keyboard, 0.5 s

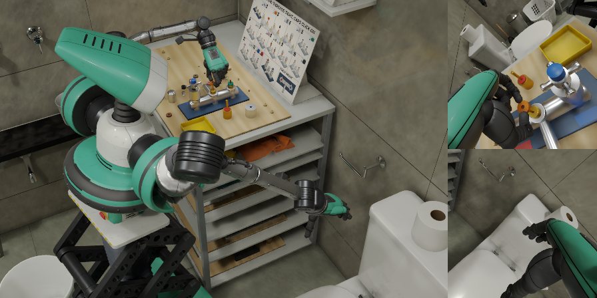R 233 1112 930, 1 100 0, 78 -1 63, 96, tips 15 -12 123, 21 106 124, 4 106 125, -13 107 122, -28 104 102. L -77 1109 1606, -1 100 0, -46 0 89, 7, tips 18 -31 106, 18 -62 107, 6 -45 63, -10 -43 56, -22 -42 51. Base. Camera 2045, -2 67 75, 100 4 0

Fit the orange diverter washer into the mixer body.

L> f13 w1 x7
